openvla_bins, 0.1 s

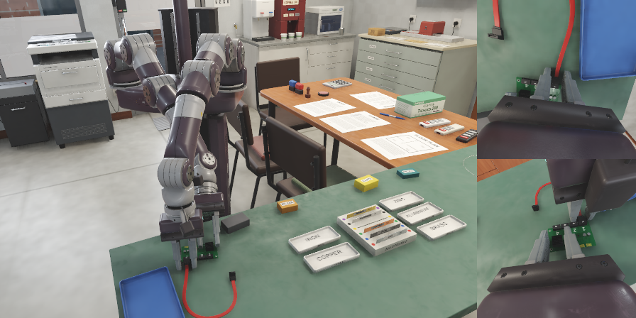R -74 208 857, 12 86 -49, -99 8 -10, 31. L -123 243 810, 6 95 30, -99 9 -11, 24. Camera 602, -3 -89 -46

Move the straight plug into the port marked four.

128 128 128 128 128 128 84 128 128 128 128 128 128 66
